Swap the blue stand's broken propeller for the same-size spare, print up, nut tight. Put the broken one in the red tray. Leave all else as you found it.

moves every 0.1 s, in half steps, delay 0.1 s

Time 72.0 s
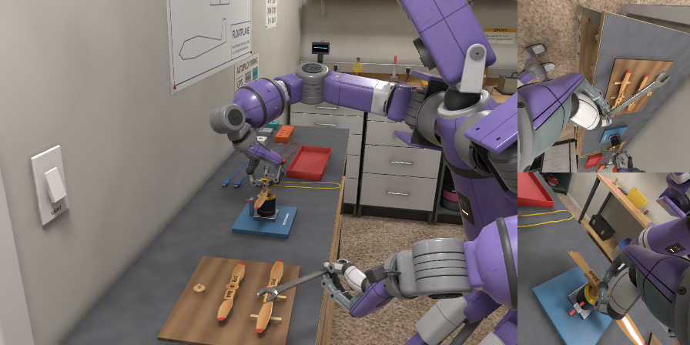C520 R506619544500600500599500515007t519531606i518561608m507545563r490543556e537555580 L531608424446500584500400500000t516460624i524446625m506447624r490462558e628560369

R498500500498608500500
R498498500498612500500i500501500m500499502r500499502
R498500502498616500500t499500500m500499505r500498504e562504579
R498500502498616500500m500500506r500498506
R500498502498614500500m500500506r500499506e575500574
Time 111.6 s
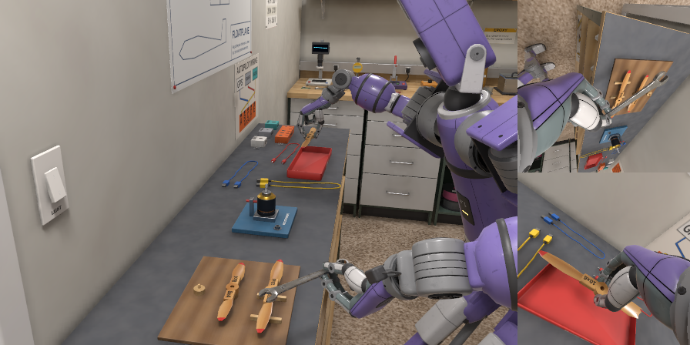C520 R547615660500600499403500524018t515528624i524562625m506561625r490537559e628586614 L531608424446500584500400500000t516460624i524446625m506447624r490462558e628561369

R502560508e510498498
R500546500e510498498
R502528500e506500499
hold
hold
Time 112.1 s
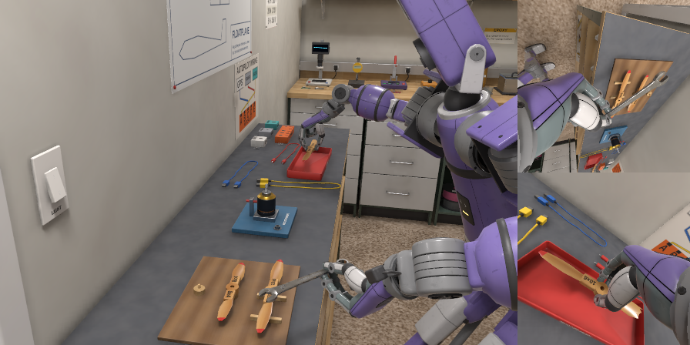C520 R548627663500600500403500525018t515528624i524562625m506561625r490537559e629587614 L531608424446500584500400500000t516460624i524446625m506447624r490462558e628561369

hold
R502518498
R502534498
R502540500
R500536500
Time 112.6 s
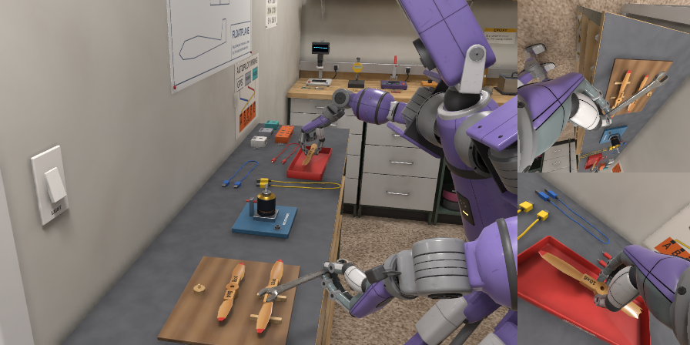C520 R548632663500600500403500524018t515528624i524562625m506561625r490537559e629587613 L531608424446500584500400500000t516460624i524446625m506447624r490462558e628561369

R500534500
R500528500
R500516500
R500506500
hold
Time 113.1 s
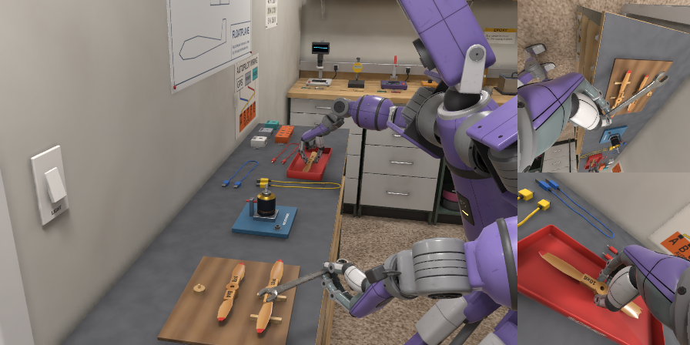C520 R548639663500600500403500525018t515528624i524562625m506561625r490537559e629589613 L531608424446500584500400500000t516460624i524446625m506447624r490462558e628561369

R500500500500502500500
hold
hold
hold
R500504500
R500508500
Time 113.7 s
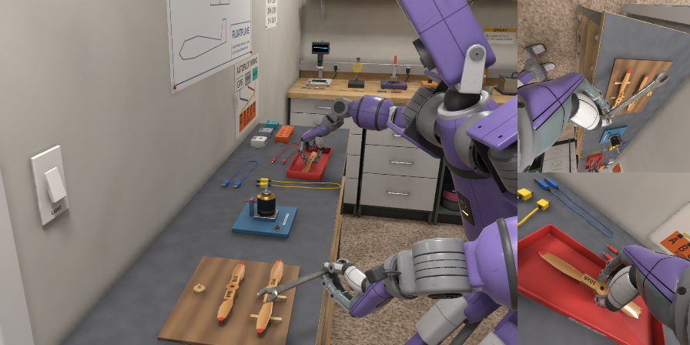C520 R548639663500600500403500525018t515528624i524562625m506561625r490537559e629589613 L531608424446500584500400500000t516460624i524446625m506447624r490462558e628561369

R500510500
R500510500
R500500500
Ri499497499
R500500500
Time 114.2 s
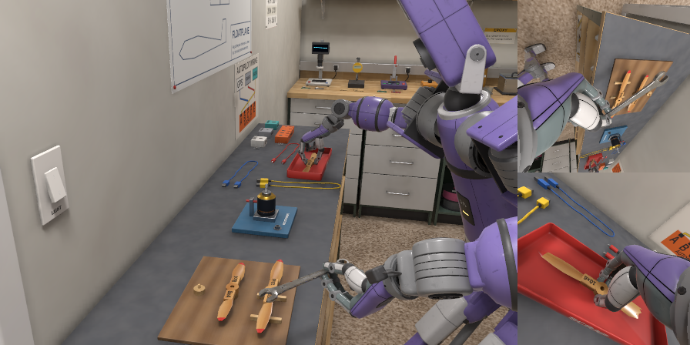C520 R548640663500600500403500525018t515528624i524562625m506561624r490537559e629590613 L531608424446500584500400500000t516460624i524446625m506447624r490462558e628561369

hold
Ri500495499
hold
Rt500510498
Rt500504499i499498499m500498499
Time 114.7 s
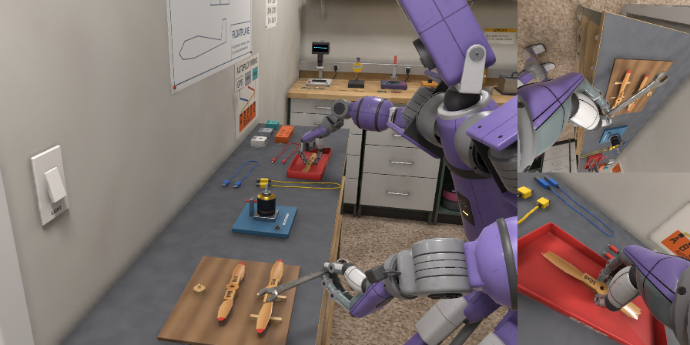C520 R548640663500600500403500525018t516529624i524562626m506561625r490537559e629590613 L531608424446500584500400500000t516460624i524446625m506447624r490462558e628561369

Rt500499500i499500500m500501500
Ri500502500
Rt500499500i500502500m500502500
Rt500498500i500503500m500502500
Rt500496500i500504500m500504500
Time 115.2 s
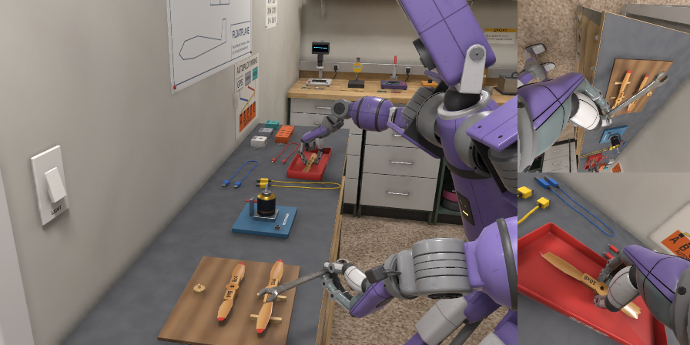C520 R548640663500600500403500525022t515527624i524564626m506563625r490537559e629590613 L531608424446500584500400500000t516460624i524446625m506447624r490462558e628561369

Rt500493500i500511500m500509500r500501503
Rt500496500i500511499r500501504
Ri500509499r500502506
Ri500502500
Ri500498500
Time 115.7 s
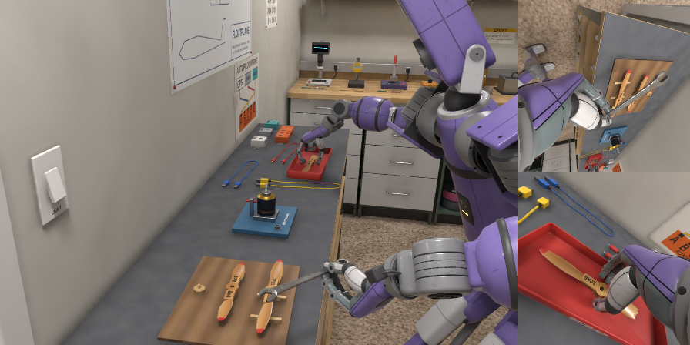C520 R548640663500600500403500525039t515521624i523577625m506572625r490539564e629590613 L531608424446500584500400500000t516460624i524446625m506447624r490462558e628561369

Ri500496500r500501501
R500488500i500497500
R500472500
R500456500
R500444500m500501500
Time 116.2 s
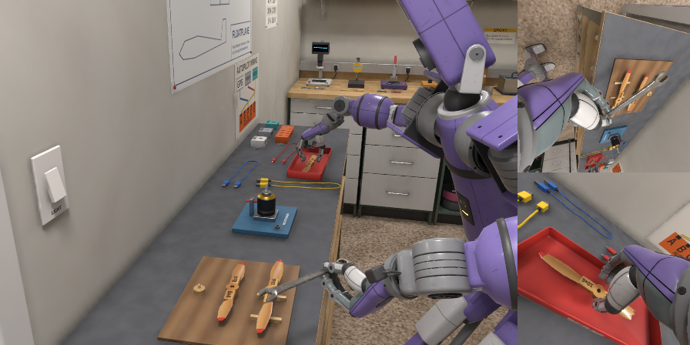C520 R548636663500600500403500525037t515521624i523573625m506572625r490540566e630589613 L531608424446500584500400500000t516460624i524446625m506447624r490462558e628561369

R500424500
R500402500e497476507
R497390484e495476507
R492390463e497476507
R487414431500498500500e510486500
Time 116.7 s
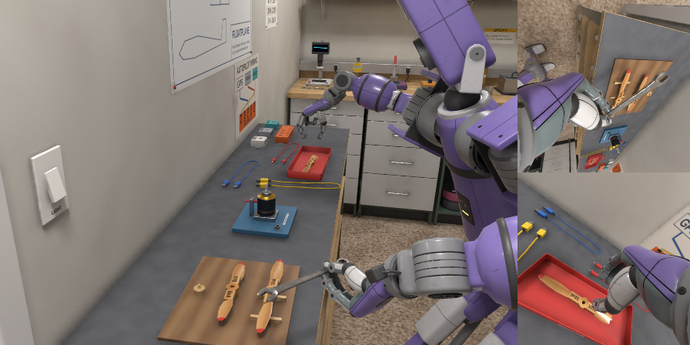C520 R548613661500600500403500525037t515521624i523573625m506573625r490540566e630583615 L531607424446500584500400500000t516460624i524446625m506447624r490462558e628561369

R482450399e521498493
R471478384e515500495
R457494378e498498500
R449502376e485490507
R447502377498498500500e474486512
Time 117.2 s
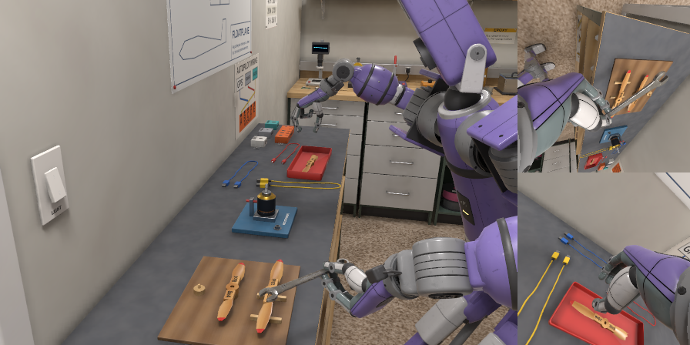C520 R540603633500600501403500525037t515521624i523573625m506573625r490540566e632581614 L531607424446500584500400500000t516460624i524446625m506447624r490462558e628561369

R449500378e460484515
R451498380498498500500e446484516
R451502378
R453502377498498500500
R457500376
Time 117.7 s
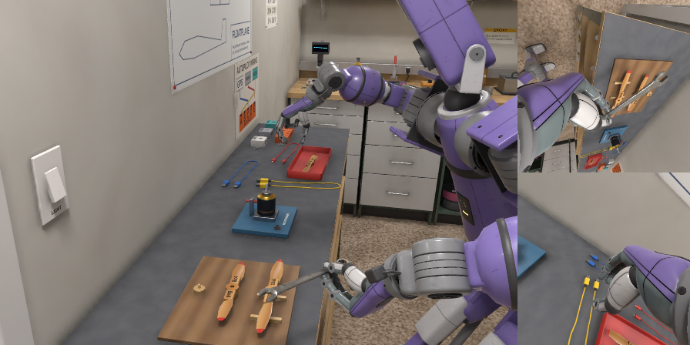C520 R526603601500600500403500524037t515521624i523573625m506573625r490540566e620576618 L531608424446500584500400500000t516460624i524446625m506447624r490462558e628561369

R462500379
R463500375500498500500
R465502375
R469500376498498500500
R473500377e377458463 Le500500502
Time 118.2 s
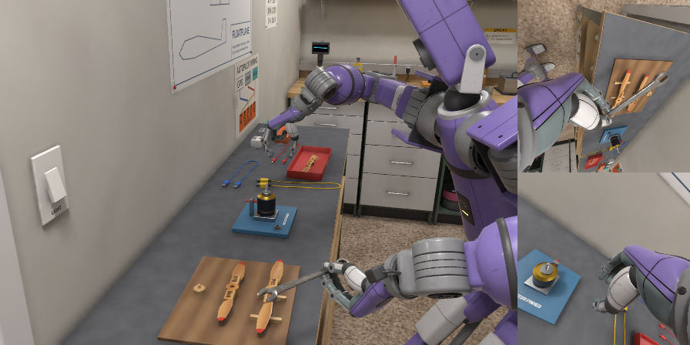C520 R515603568500600501403500522037t515521624i523573625m506573625r490540566e592565620 L531608424446500584500400500000t516460624i524446625m506447624r490462558e628561369

R477500376
R479498376500498500500
R483500373
R485500372e390462407
R488502372
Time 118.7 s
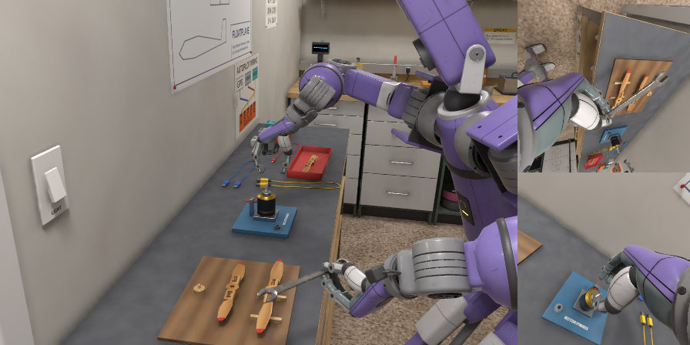C520 R509603535501600500402500521037t515521624i523573625m506573625r490540566e559555605 L531608424446500584500400500000t516460624i524446625m506447624r490462558e628561369

R493500373500498502500
R496500370e423480380
R499500371498498500500e437484381
R501500371e449490378
R503498372498498500500e462492373
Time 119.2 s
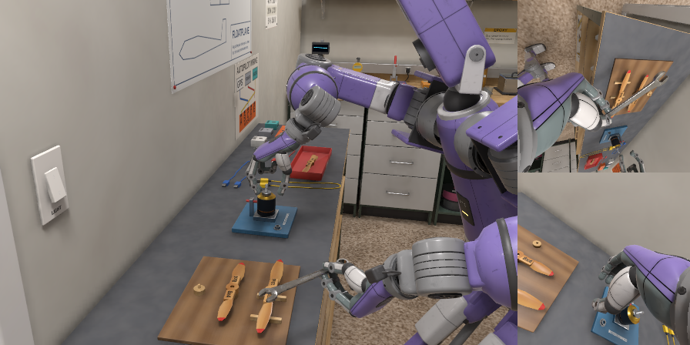C520 R507603501500600500402500520037t515521624i523573625m506573625r490540566e536548574 L531607424446500584501400500000t516460624i524446625m506447624r490462558e628561369

R505502372e472498373
R507498372e485498372
R507506374e493506375
R507514382500498500500e502514385
R504532405e507520408
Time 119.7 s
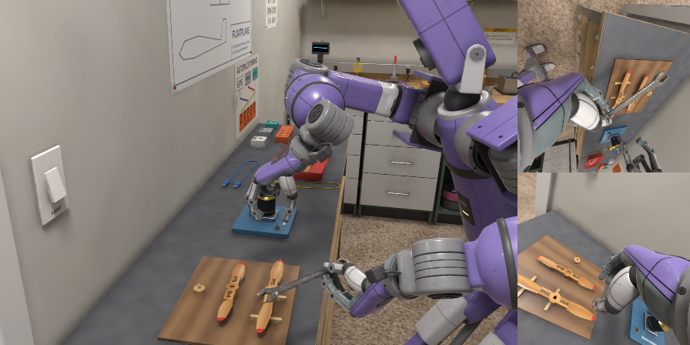C520 R508604467501600500402501520037t515521624i523573625m506573625r490540566e529547540 L531607424446500584500400500000t516460624i524446625m506447624r490462558e628561369

R500554434498498502500
R497562466
R497564486
R498560498
R498558500
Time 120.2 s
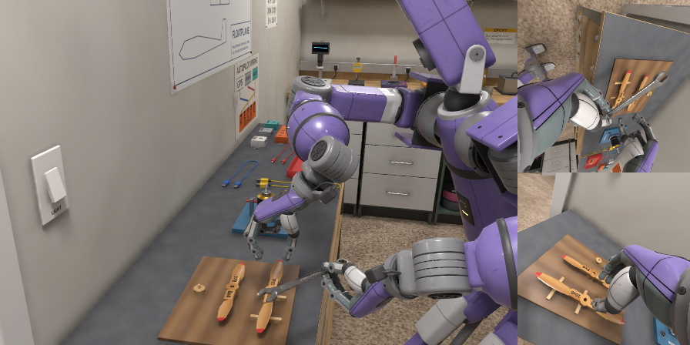C520 R508618454500600500402500519037t515521624i523573625m506573625r490540566e530556524 L531608424446500584500400500000t516460624i524446625m506447624r490462558e628561369

R500554500
R500546500e498542500
R500532502e498536502
hold
hold
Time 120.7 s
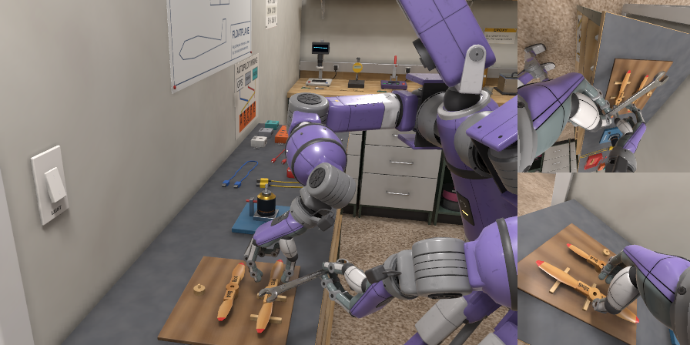C520 R508630454500600500402500519037t515521624i523573625m506573625r490540566e529565524 L531607424446500584500400500000t516460624i524446625m506447624r490462558e628561369

hold
R500502500
R500508500
R500510500
R500510500500498498500
R500510500
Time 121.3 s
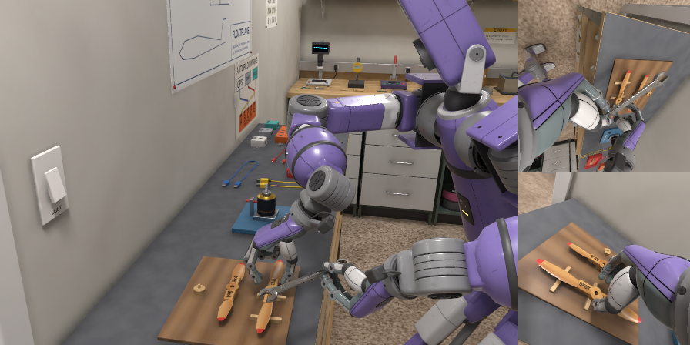C520 R508631454500600500402500518037t515521624i523573625m506573625r490540566e529566524 L531608424446500584500400500000t516460624i524446625m506447624r490462558e628561369

R498512502
R498512500498500500500
R500510500
R500510500
R500510502
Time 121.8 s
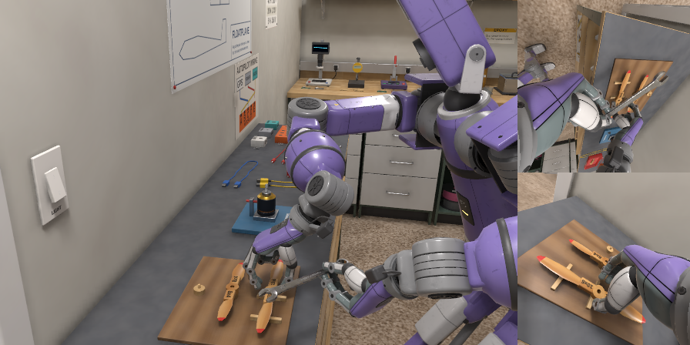C520 R508634454500600499402501518037t515521624i523573625m506573625r490540566e529568524 L531608424446500584500400500000t516460624i524446625m506447624r490462558e628561369

R500510500
R500510500
R500510500
R500508500
R500506500
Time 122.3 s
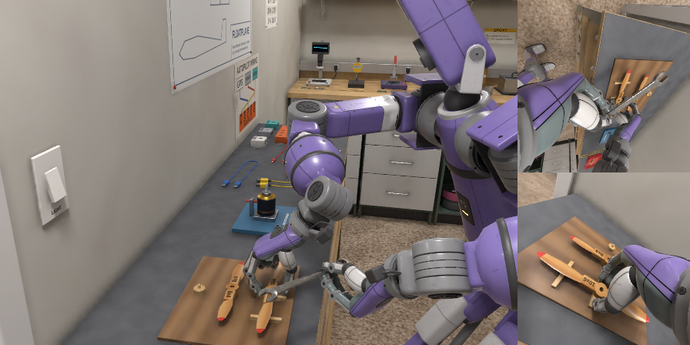C520 R508637455500600499402501518037t515521624i523573625m506573625r490540566e529570524 L531608424446500584500400500000t516460624i524446625m506447624r490462558e628561369

hold
R500500500
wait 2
Ri500500501
Rt500499501
hold
Rt500501500i500498500
Rt500507500i500494500m500496501
hold
Rt500506500i500493500m500495500
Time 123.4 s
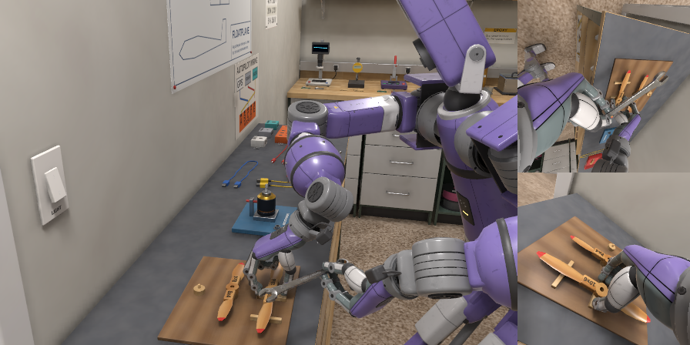C520 R507637455500600499402500518032t515524625i523570626m506571626r490540566e529570524 L531608424446500584500400500000t516460624i524446625m506447624r490462558e628561369

Rt500506500i500493500m500494500
Rt500505500i500493500m500494500
Rt500505499i500492499m500494499
Rt500500499i500497499m500494500
Rt500506498i499495498m500498499
